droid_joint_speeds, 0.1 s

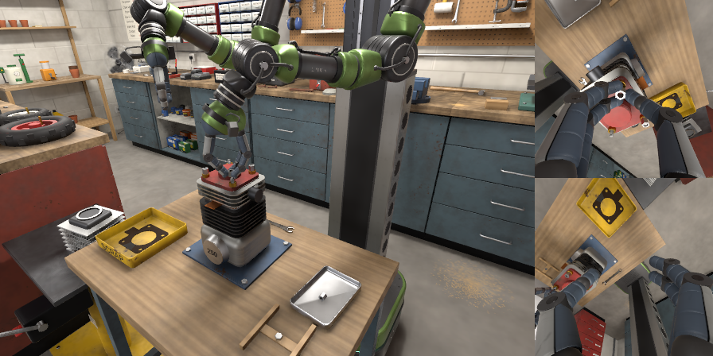R joints 23 15 107 41 -106 121, 535 -335 385, 0 0 -100, -59 -81 0, 70, tips 0 -45 145, 12 43 147, -12 43 146. L joints -27 20 80 7 -60 169, 591 -58 269, 0 0 -100, 79 -61 0, 1, tips 0 9 145, 12 -10 146, -12 -7 147. Torso joints 830. Base. Camera 1027 395 549, -70 -56 -44, -61 79 -4

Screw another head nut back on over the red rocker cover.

[0.00, 0.00, 0.00, 0.00, 0.00, 0.00, 0.44, 0.000, 0.000, 0.000, 0.000, 0.000, 0.000, 0.000, 0.000, 0.000, 0.00, 0.01, -0.06, 0.01, 0.06, -0.01, 1.00, 0.000, 0.000, 0.000, 0.000, 0.000, 0.000, 0.000, 0.000, 0.000, 0.000, 0.000, 0.000, 0.00]
